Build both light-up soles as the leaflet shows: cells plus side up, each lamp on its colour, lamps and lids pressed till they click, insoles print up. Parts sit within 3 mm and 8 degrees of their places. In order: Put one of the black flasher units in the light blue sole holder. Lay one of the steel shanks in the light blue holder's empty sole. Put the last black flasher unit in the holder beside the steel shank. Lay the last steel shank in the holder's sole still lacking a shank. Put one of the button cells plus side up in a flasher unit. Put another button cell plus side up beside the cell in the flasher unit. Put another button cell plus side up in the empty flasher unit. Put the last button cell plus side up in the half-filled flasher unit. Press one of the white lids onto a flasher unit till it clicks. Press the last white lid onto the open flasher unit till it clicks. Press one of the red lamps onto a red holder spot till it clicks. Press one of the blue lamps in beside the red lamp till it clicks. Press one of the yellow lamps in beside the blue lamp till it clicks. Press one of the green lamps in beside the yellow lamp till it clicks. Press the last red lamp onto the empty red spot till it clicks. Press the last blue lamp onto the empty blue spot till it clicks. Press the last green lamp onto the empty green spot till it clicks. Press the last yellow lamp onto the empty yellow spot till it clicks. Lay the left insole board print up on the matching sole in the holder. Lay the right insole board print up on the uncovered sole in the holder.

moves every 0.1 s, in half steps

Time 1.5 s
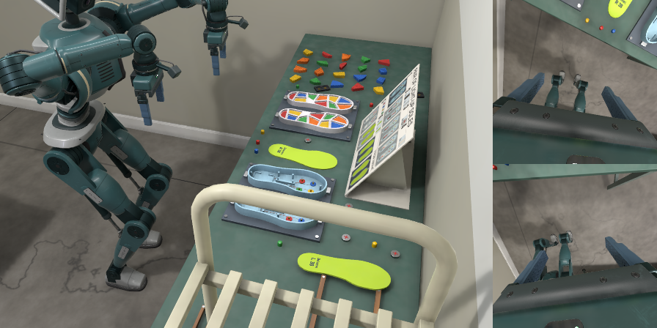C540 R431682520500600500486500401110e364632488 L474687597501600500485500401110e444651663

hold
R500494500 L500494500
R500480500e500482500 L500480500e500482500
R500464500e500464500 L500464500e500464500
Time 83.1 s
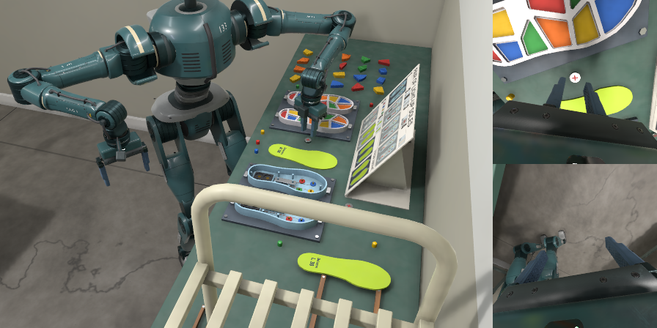C540 R410723498500600500415500448110e342666532 L549743574500600499565499424035e582674641

L500504500
hold
hold
L499518502
L499534502e500504494
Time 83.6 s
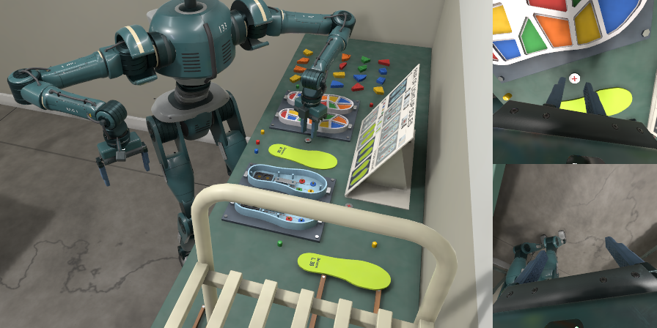C540 R410723498500600500415500448110e342665532 L549745574500600499566499425035e582675641

L499538502
L500530500
L500518500
hold
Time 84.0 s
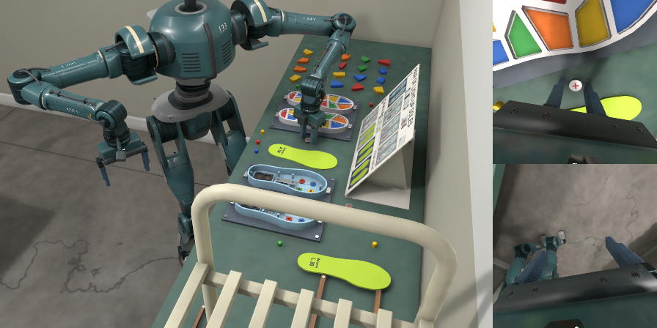C540 R410723498500600500415500448110e342666532 L549752574500600499566499425035e582676639

hold
L500500500500500500482
hold
hold
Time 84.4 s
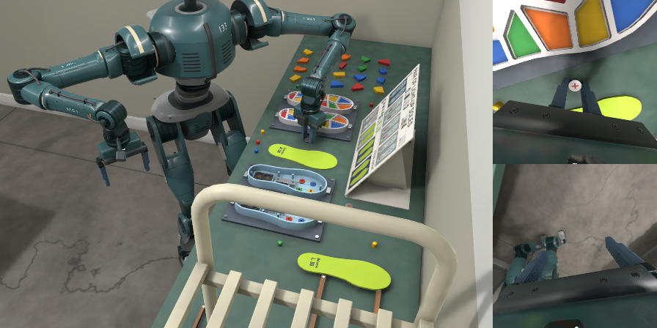C540 R410723498500600500415500448110e342666532 L549752574500600499566499425023e582676639

hold
hold
hold
L490474488500508500500
L474450471500518500500
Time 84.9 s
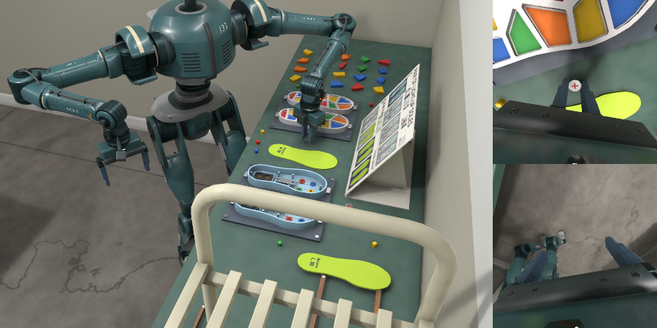C540 R410723498500600500415500448110e342666532 L548748573500600498563499422023e582676639

L455450449500526500500
L440466431500532500500
L431480421500534500500e487502389
L429486421500534500500e479498388
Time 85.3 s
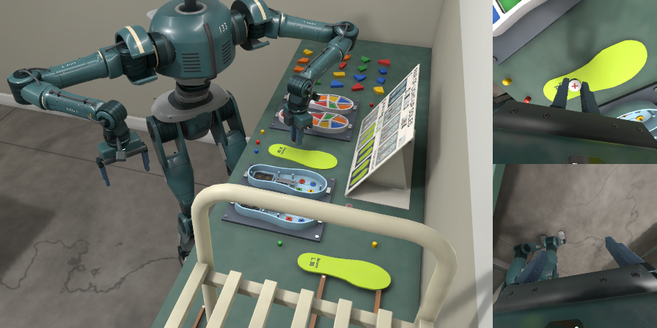C540 R410723498500600500415500448110e342666532 L535742558500600499543499410023e581675621

L428488423500532500500
L429488421499532502500
L429488421499534502500
L429488421499534502500
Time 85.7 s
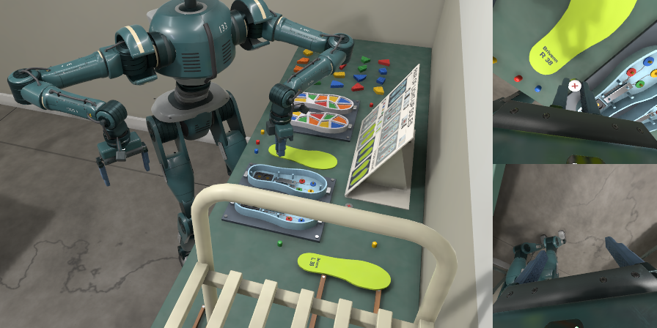C540 R410723498500600500415500448110e342665532 L520739542499600500520500402023e573676598

L431488421498534499500
L430490423498532499500e437494415
L437500432498530499500e441496429
L450510445499526502500e449502447
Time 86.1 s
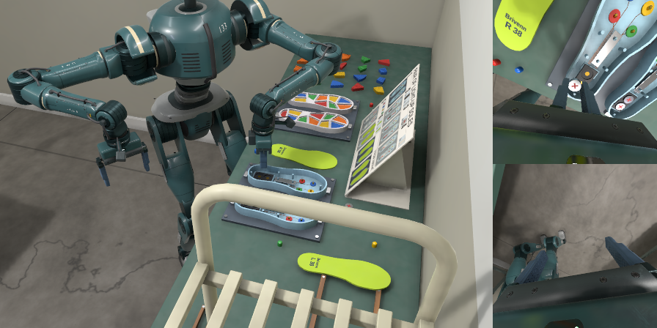C540 R409723498500600500415500448110e342666532 L507738526500600499497499400023e561676581

L471510468499514502500
hold
L500502500498500499500
L502500501
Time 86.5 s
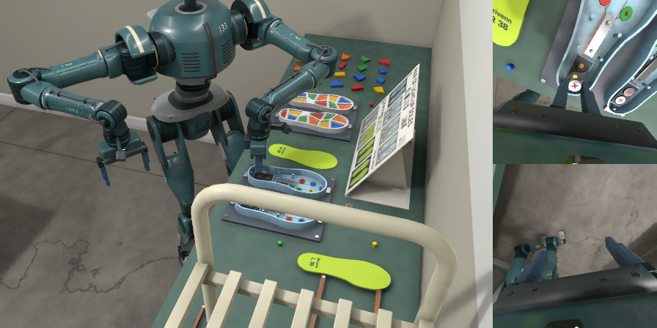C540 R410723498500600500415500448110e342665532 L504739524499600499493499400023e557676577

L502504501
L503520499
L504538501
L502536501
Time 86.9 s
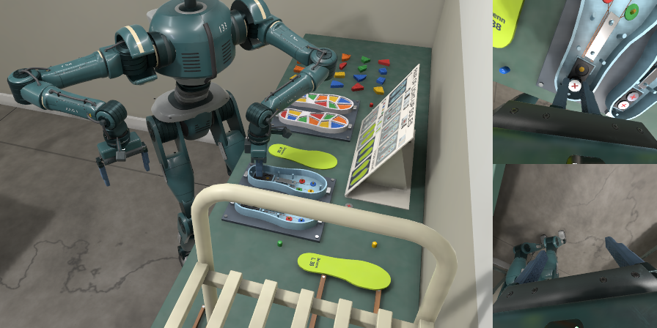C540 R410723498500600500415500448110e342665532 L505744524499600499493499400023e557678577

L502524501
L500510500
hold
hold
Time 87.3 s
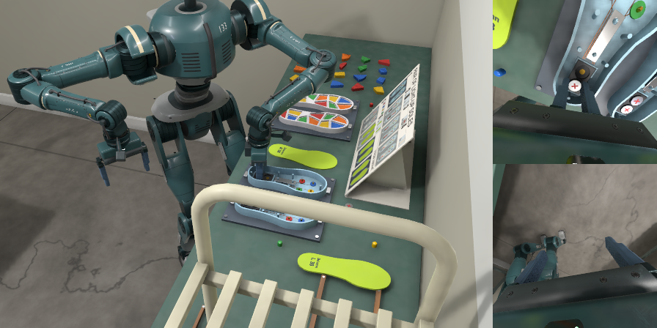C540 R410723498500600500415500448110e342665532 L505746524499600499493499400023e557680578

hold
L500500500500500500510
L500500500500500500508
hold
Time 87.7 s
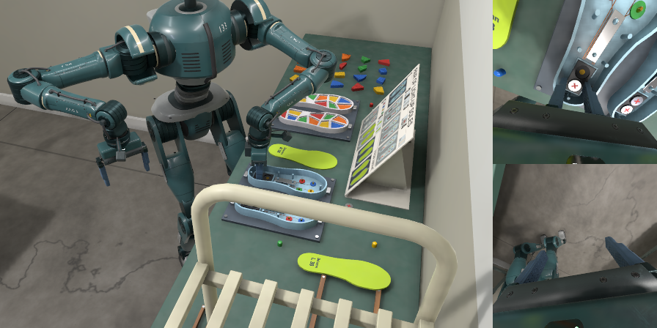C540 R410723498500600500415500448110e342665532 L505746524499600499493499400031e557680578

hold
L500496500
L501474496501502498500
L510450491499504497500
L534448470498510493500
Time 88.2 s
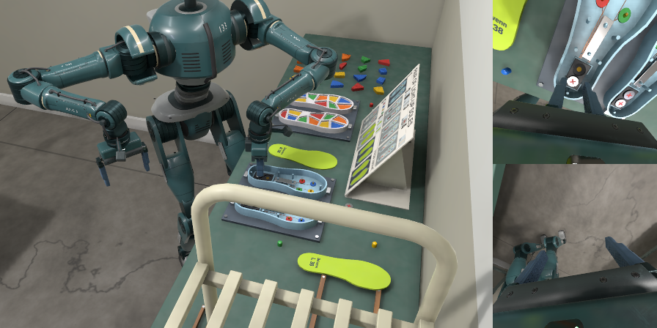C540 R409723498500600500415500448110e342665532 L506739522501600498491498400031e557677577

L564464447498516487505
L578486433499520485500e487478484
L584500428497522484500e486484486
L589504432497522486500e486490486
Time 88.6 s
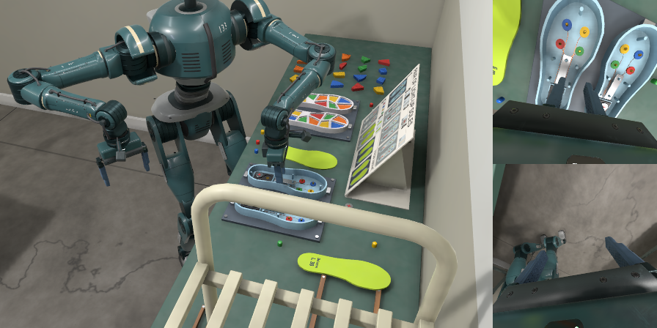C540 R410723498500600500415500448110e342665532 L523737508511599496476499403036e555673575

L591506437495520485500e489494490
L597506444495520485500
L599506451493520485500
L602504461493520485500
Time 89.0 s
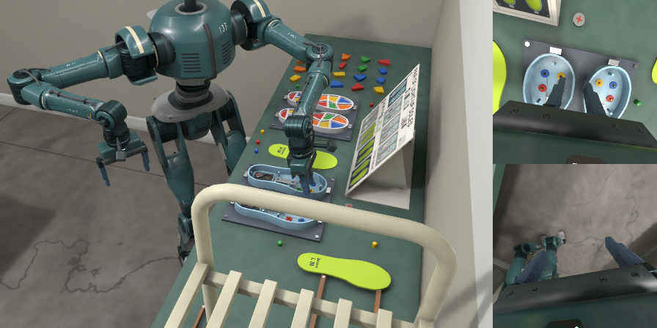C540 R410723498500600500415500448110e342666532 L544738497521597490463499407036e554672573

L605506468493520485500
L606506473492520486500
L604510476492520486500
L590520480494520487500
